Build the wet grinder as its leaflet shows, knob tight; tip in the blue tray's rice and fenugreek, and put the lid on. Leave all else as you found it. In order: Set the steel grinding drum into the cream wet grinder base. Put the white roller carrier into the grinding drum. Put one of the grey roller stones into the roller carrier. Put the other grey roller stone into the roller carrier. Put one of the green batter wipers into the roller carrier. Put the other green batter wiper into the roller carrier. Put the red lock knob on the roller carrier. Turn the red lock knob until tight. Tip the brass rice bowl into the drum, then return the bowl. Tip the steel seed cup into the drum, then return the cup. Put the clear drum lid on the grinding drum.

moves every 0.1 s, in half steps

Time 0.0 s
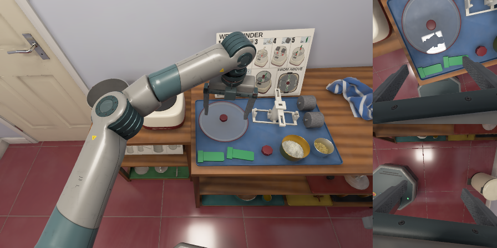C557 R617636258500600500598500481128e647571178 L527644351500600500598500481128e451595318

R497498497 L497498497
E510501
E534504
E562507
E579510
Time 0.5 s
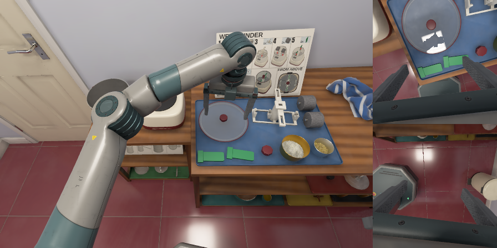C557 R617637258500600500598500481128e647571178 L527644351500600500598500481128e451595318

E574509
E550506
L497498499
hold
hold
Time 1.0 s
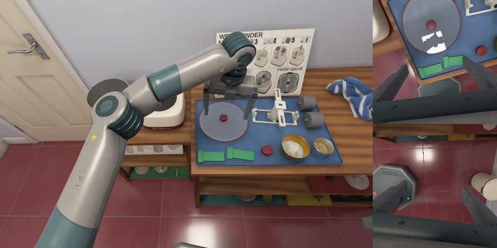C557 R617637258500600500598500481128e647571178 L527644352500600500598500481128e451595318

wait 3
R497496499
R497490499e500490504 L497490499e504494500
R497480499e500480504 L497480499e504484500
R497466499e500466504 L497464497e504468500
R497452497e499454503 L497452497e506456498
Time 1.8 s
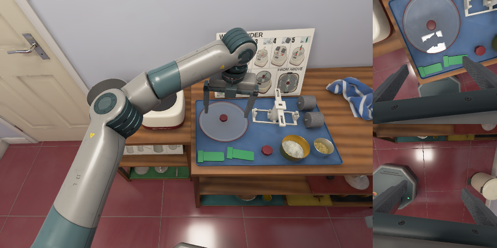C557 R617633258500600500598500481128e647568178 L527641352500600500598500481128e451593318

R499438496e497444503 L497438497e507446497
R499434496e497442503 L497436499e507444497
R497438499e500442504 L499440498e508446499
R497440499e500442504 L499442498e506446500
R497442499e500442504 L499442496e506446500
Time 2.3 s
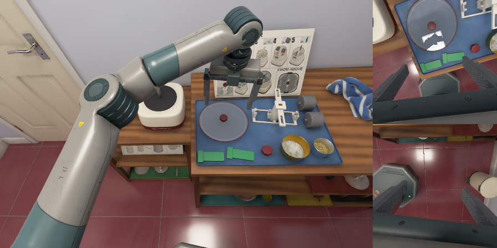C557 R617621258500600500598500481128e646557178 L527628352500600500598500481128e451582318

R497442499e499442503 L497442497e504446499
R497444497e499446503 L497444497e504448499
R497448497e500448504 L497446497e506450500
R499450496e501450504 L497450499e506452500
R499446498e501446504 L497446499e506448500
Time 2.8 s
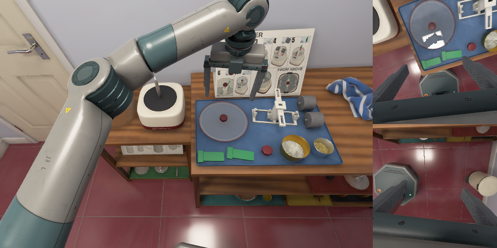C557 R617611258500600500598500481128e646546178 L527618351500600500598500481128e451570318

R499444498e500442504 L497444499e506446500
R497442499e500442504 L497444497e504446500
R497442497e500442504 L497444497e504448500
R497440497e500442504 L497440497e506444500
R497442497e500442504 L497442499e506446500
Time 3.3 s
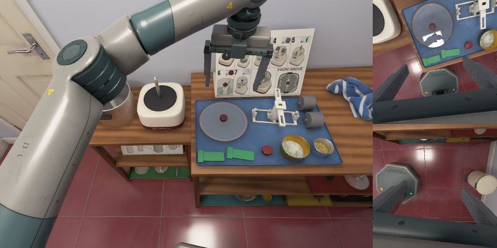C557 R617598258500600500598500481128e646534178 L527606352500600500598500481128e451559318

R497444497e500444504 L497444499e506446500
R497452497e502448506 L497452497e504452500
R497462499e502458506 L497464497e504462500
Re502474506 L497478497
hold
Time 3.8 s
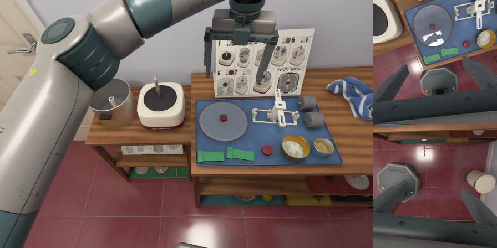C557 R617591258500600500598500481128e647525178 L527599351500600500598500481128e451550318

L497494499
hold
hold
hold
hold
R497496497 B501501501
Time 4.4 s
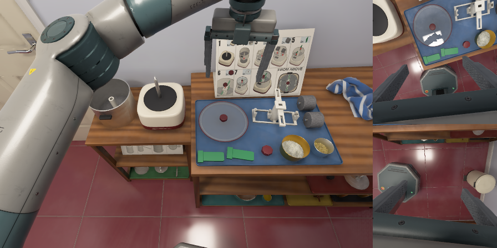C557 R617591258500600500598500481128e647525178 L527598352500600500598500481128e451549318

B507506503
B517514507
B527522512
B535529517
B542536520
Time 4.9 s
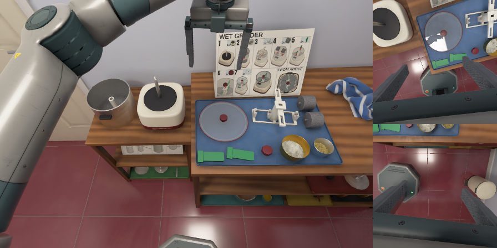C557 R606591277500600500599500485128e640523196 L512598367500600500599500485128e440550328

B547540522
B549543523
B550543524
B549542523
B546539522
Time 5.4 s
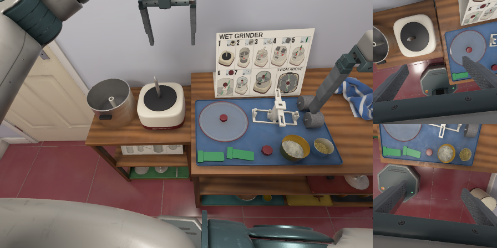C557 R580590316500600500600500494128e622525237 L479598398500600500600500494128e411549353

B541536520
B535530517
B527522513
B517514508
hold
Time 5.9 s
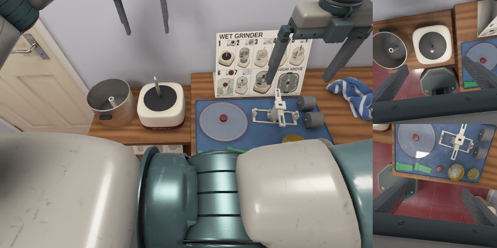C557 R564590338500600499600500498128e608525262 L459598414500600500600500498128e391549367

hold
hold
hold
hold
hold
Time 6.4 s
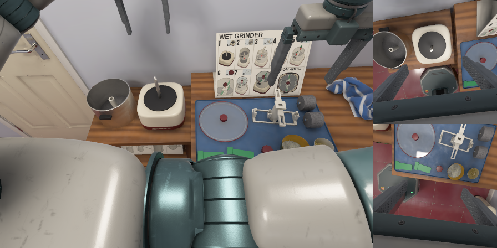C557 R565591337500600500600500498128e607525263 L460598413500600500600500498128e391549367

hold
hold
hold
hold
hold
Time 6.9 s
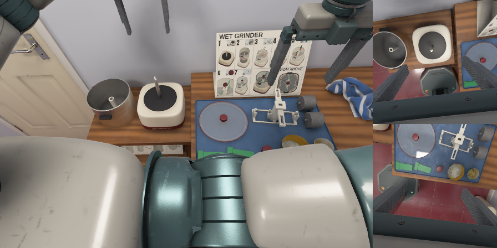C557 R565590337500600500600500498128e607525263 L460598413500600500600500498128e391549367

hold
hold
R510520488 L477508496500486500492e486496501
R524544477 L460516496500474500481e463492499
R533562471 L448522496500466500500e451496500
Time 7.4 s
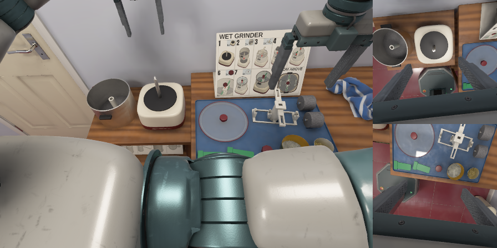C557 R567595335500600500600500498128e609529262 L456600413499600500600501507109e388549367

R533566471e528600478 L449522498500466500500
R533566471e515568475 L451522498500468500500
R533568471e505524462 L449524500500468500487
R535588471 L434530499500458498500
R533608471500502498489 L420536498500448498488
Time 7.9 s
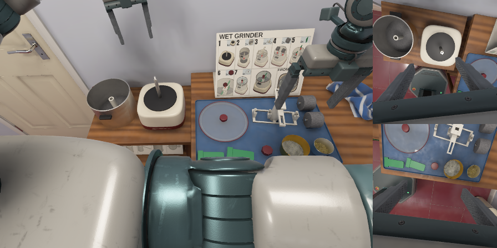C557 R574610330499600500600501498128e612541254 L446606414500600500595500532084e377550367

R512594489500506498500 L422536497500448500500
R484558511500512498500 L436530498500458500500
R462526532500514500500 L453524499500468500500
R455512540500516500500 L457520500500472500500
R451508540500516500492 L459518498500472500487
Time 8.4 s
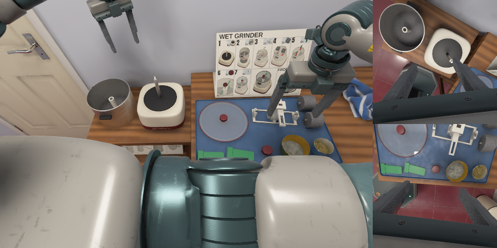C557 R571621334500600499600500490109e614552260 L434612414500600500582500557072e365555365

R445502542502516500500 L453520497500470500500
R440496547502516500500e475684621 L450522496500468500500
R435494552502516498500e461650632 L447524498500466500500
R430492557500516498493e454610636 L447524498500464500489
R423490564500516498500e453564634 L441528500500460500500
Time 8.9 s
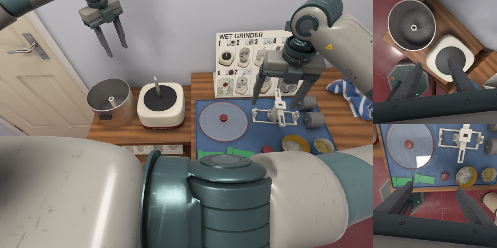C557 R558621345500600500598500478102e610585282 L424617414500600500566500575060e357557363

R416490570500518500500e453526630 L434530499500456500500
R407488576500522500492e451502630 L426534498500452500495
R395488586500526500500e440490638 L416538498500446500500
R383486597500528500492e431472644 L408544498500438500500
R374486605502528500500e423452644 L402548499500434500500
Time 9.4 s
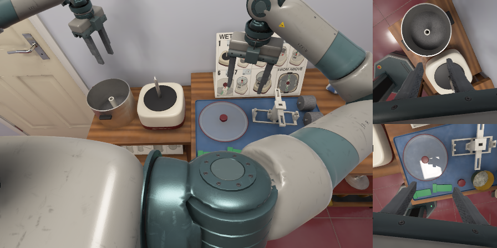C557 R538619362500600499593500462086e599587310 L408625414500600500533500594055e345562359

R371486607502530500492e423428634 L400550498500432498500
R370486605502530500500e419412624 L398550498500432500500
R370486605502530502493e411406616 L398548498500432500500
R373486607502530502500e400414610 L400548498500432500500
R373486609502530502492e390434604 L400548498500432500500
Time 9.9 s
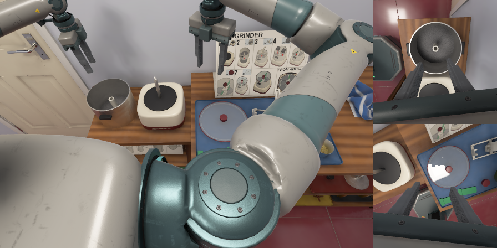C557 R512617385501600499582498443063e581570336 L388635414500600500485500599055e331567352

R373488609502532502500 L402548499500432500500
R374488605504530501494 L404548499500434500500
R383488597504528501500e376462576 L408544500500438500500e472520481
R398490584502524502500 L416540498500444500500
R422492567502520502497 L430532498500452500500
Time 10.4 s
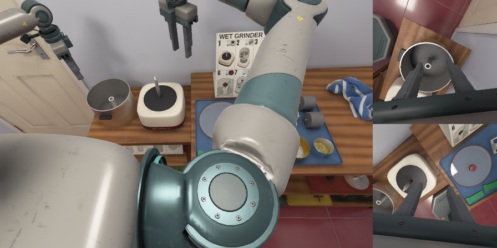C557 R490615404501600499570498429057e557561354 L370644415501600499446501584055e321572345

R444496546502514502500 L448524496502462502500
R469498527 L469512498
hold
hold
L502498498500500500500
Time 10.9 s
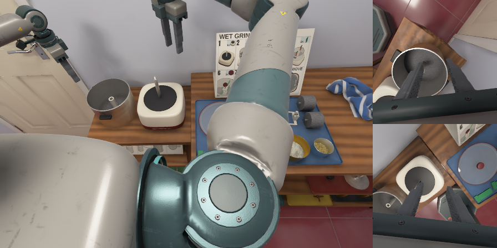C557 R482614410501600500566499425054e548559358 L363648415500600500433500574055e318573342

hold
L502498498
hold
L504496497
R503498495 L505494495
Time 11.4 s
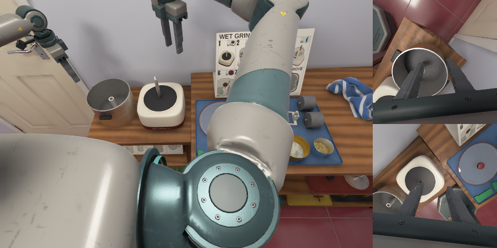C557 R482614410501600500566499425054e548559358 L363648415500600500433500574055e318573342

hold
hold
L502496498
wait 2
R497500496
R481508498
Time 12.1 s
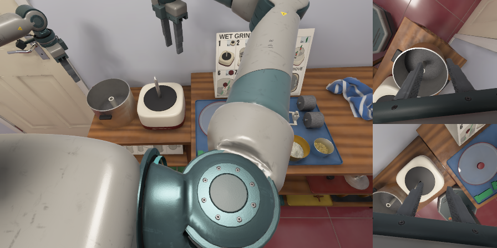C557 R482614410501600500566499425054e548560358 L363647415500600500433500574055e318573342

R455520501 L504498499
R419540504
R391554505
R371564507
R363568507502498502500
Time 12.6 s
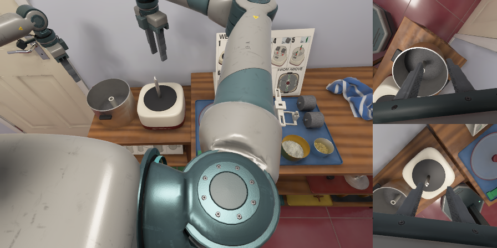C557 R463624412501600499566499425054e535564363 L364648415500600500433500574055e318573342

R359570508
R359570508
R359570508
R363568507
R373566505
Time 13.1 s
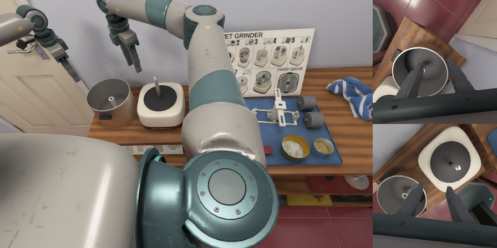C557 R434639414501600499566499425054e507571366 L364647415500600500433500574055e318573342

R385558505502498502500
R409546504
R433532503
R462518502
hold
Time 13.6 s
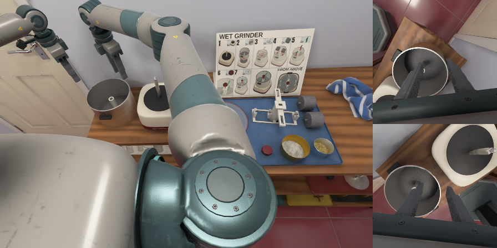C557 R417647415500600500567499426054e486575363 L363647415500600500433500574055e318573342

hold
hold
hold
hold
R502522498 L502522498
R502548498 L502548498500500500497
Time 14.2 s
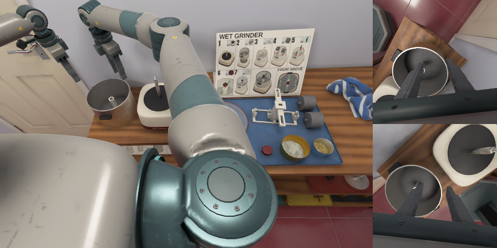C557 R417648415500600500567500426054e485576363 L364648415500600500433500574055e319574342

R502578498 L502578498
R502592500500500500497 L502592500
R502602498 L502602498
R504602497 L502602498
R504596497 L502596498
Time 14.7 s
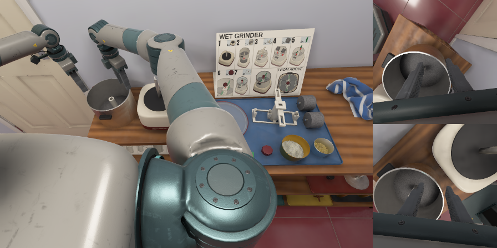C557 R417665415500600499567499426051e481586360 L364665415500600499433501574052e321583343

R504584497 L502584498
R501568496 L502568498502500502500
R503556495 L502554498
R504546497 L502544498
R504540497 L502540498
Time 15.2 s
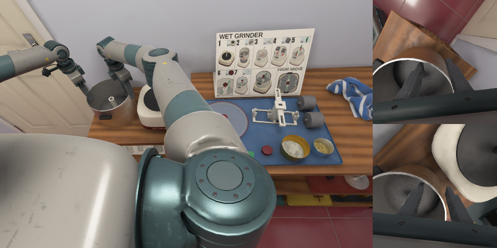C557 R417682415500600500567500426051e477594357 L363682415500600500433500574052e324590343

R502526498 L502528498
hold
hold
R503496495500500500460 L501498496500500500460
R503496495500500500460 L501496496500500500460
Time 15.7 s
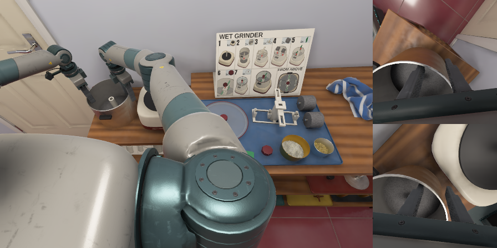C557 R417685415500600500567500426045e475596356 L363685415500600500433500574034e325592343

R503496495500500500460 L502498498500500500466
R504496499502502502471
hold
hold
hold
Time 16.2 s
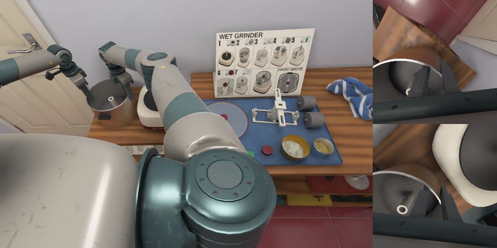C557 R417685414500600499570500429026e476596356 L363685416500600501430500571025e325592343

hold
R503484504 L502484489
R503472505 L502472489
R503458505 L504458489
R505444507 L506444489
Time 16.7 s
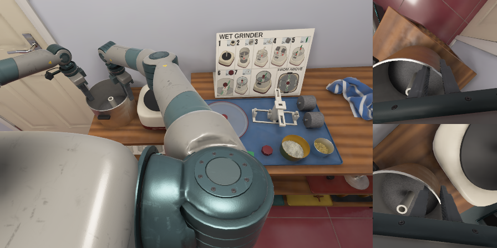C557 R416685414500600499571499429025e477596357 L363685416500600500430500571025e324591343

R509436504 L508438488
R507438505 L508440488
R507452507 L506454491
hold
R504476509502512500500
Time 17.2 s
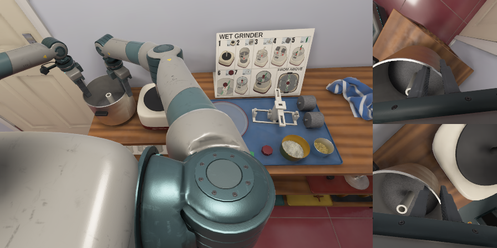C557 R417678414500600499571500429025e481592359 L363677416500600500430499571025e323588343

L504482491
R505480507
hold
R507466507 L506466489
R505440507 L506442491
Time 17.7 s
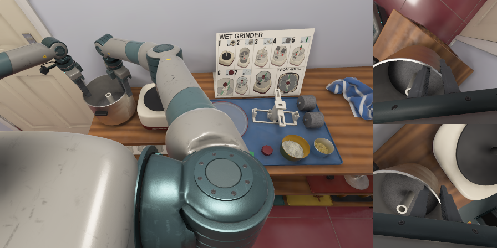C557 R416677414500600499571499429025e481592359 L363677416500600500430500571025e323588343

R506410509 L506412491
R506386509 L504388491e489446506
R509372506 L510374490
R518368507 L516368489
R532370506 L530372488
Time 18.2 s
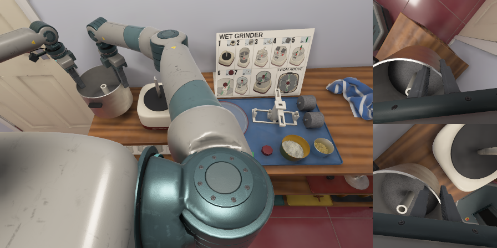C557 R417660414500600499571499429025e485582362 L363659416500600500429500571025e320578343

R550378504 L549378488
R566382503 L565386487
R574386504 L575388487
R578388503 L578390484
R578388503 L576390485
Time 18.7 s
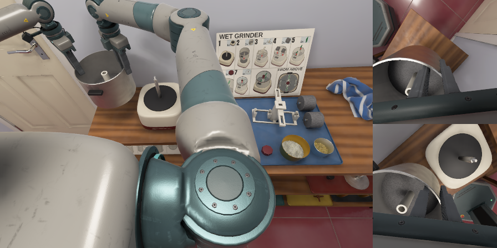C557 R428640413500600499571499429024e500571366 L375639415500600500429500571024e323570346

R578390501504512499500 L578392484
R580392500 L578394484
R584396502 L582398484502514500500
R592402500e565460497 L591406484
R600414500504514499500 L599416484
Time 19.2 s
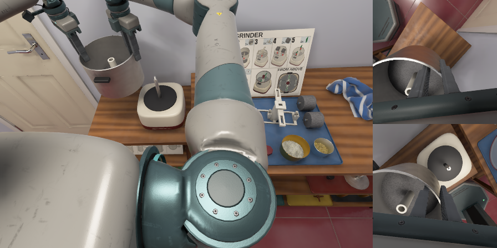C557 R443622412500600499571499429024e516562366 L390622415500600500429500571024e332561352

R608430499 L609432482
R614446498 L615448481502514500500
R618460497502514500500 L616462481e578476535
R620470496 L618472480502516500500
R620476496 L618478480
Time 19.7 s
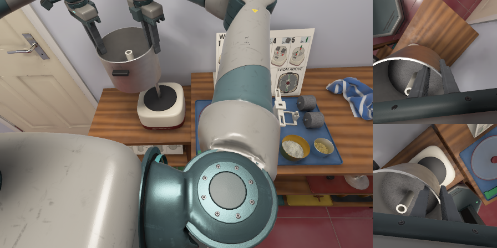C557 R465615410500600500570500429024e535559362 L412615414500600500429500571024e346557359

R611478496502514500500 L610482480
R595480497 L594482481
R569480500 L568482482
R539480502 L540482484
hold
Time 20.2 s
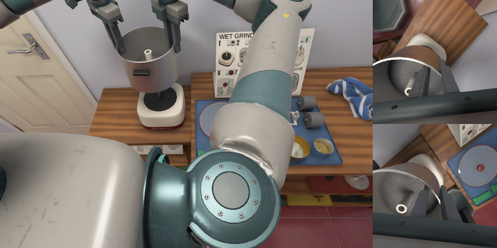C557 R482615409500600500570500429024e550560357 L429615413500600500430500571023e359556364

hold
hold
hold
R501490504502516500500 L502492487502516500500
R500502500 L500504488
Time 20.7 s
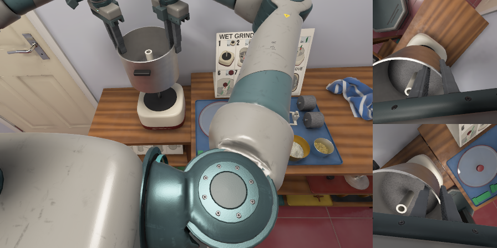C557 R483615409500600500570500428024e550560357 L430615413500600500430500571023e359556364

R498514500 L498516488
R498518502500516500500 L498520488500516500500
R501520506 L500522488
R503518505 L502520487
R503508505 L503510485
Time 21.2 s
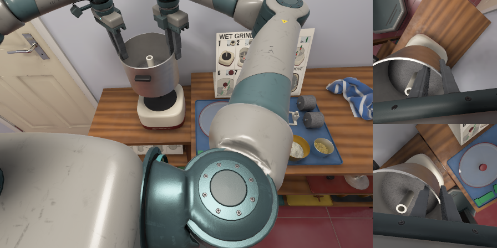C557 R482622409500600500569500427024e550564357 L429622413500600500431500572023e358560364

hold
L501486485
hold
hold
R503500505 L502502487
R504522507 L502524487
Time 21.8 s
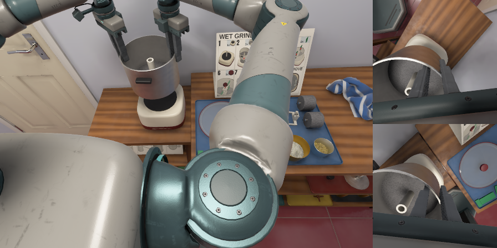C557 R482624408500600500569500427024e550566357 L429625413500600500431500572023e358562364

R503542505 L502544487
R504552507 L502554487
R504554507 L502556487
R503554505 L501556485
R503552505 L501554485
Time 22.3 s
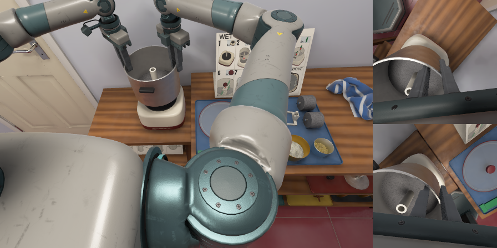C557 R482638408500600500569500427024e551573357 L429638413500600500431500572023e358569364

R503546505 L501550485
R504536507 L501540485
R504526507 L502528487
R504518507 L502520487
R504512507 L502516487
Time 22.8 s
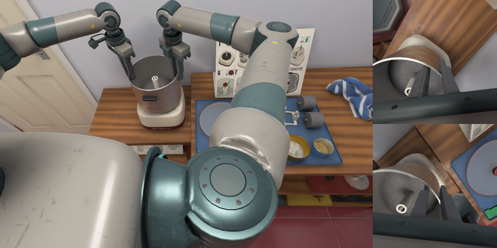C557 R482650408500600500569500427024e551579356 L429650413500600500431500572023e359576363

R504512507 L502514487
R504510507 L502514487
R502502508 L502506487
hold
hold
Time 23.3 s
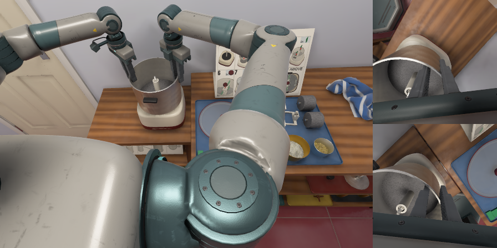C557 R482652408500600500568500427024e550581356 L429652413500600500431500572023e359578364

R502502508502512500527 L501506485502514498527
hold
hold
L497494496502508500500
R501490496 L500490498
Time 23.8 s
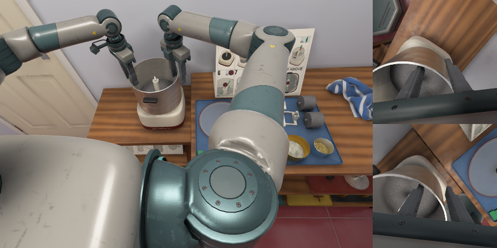C557 R483653409500600501565500424051e549581356 L429654411501600501435500576050e358578363

R502468498 L500468498
R504440497 L500442500
R513404495500498500503 L498410498
R534386487500494500512 L491394494500504500497
R575416475500486498500 L482404491500522500500
